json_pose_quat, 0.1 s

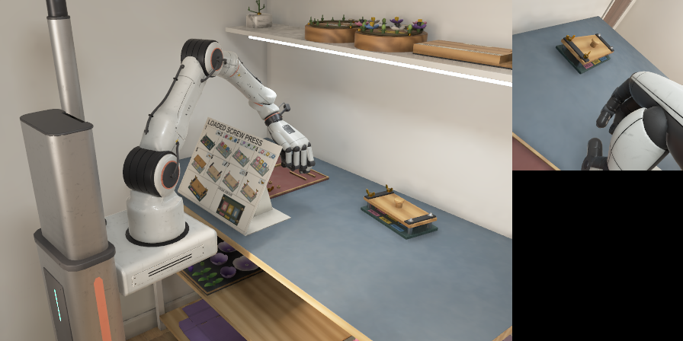R 673 57 96, 2 -5 -100, 4 -100 5, 9, tips 25 45 154, 25 89 156, 9 61 105, -14 57 94, -30 56 84. Base. Camera -556 -1075 799, 62 68 -38, 74 -68 -1
{"arm": {"position": [0.673, 0.057, 0.096], "rotation": [0.023, 1.000, 0.019, 0.009], "gripper": 0.009, "thumb": [0.025, 0.045, 0.154], "index": [0.025, 0.089, 0.156], "middle": [0.009, 0.061, 0.105], "ring": [-0.014, 0.057, 0.094], "little": [-0.030, 0.056, 0.084]}, "base": [0.000, 0.000, 0.000]}

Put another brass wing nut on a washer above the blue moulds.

{"arm": {"position": [0.651, 0.107, 0.093], "rotation": [0.019, 0.999, -0.031, -0.001], "index": [0.025, 0.088, 0.156]}}
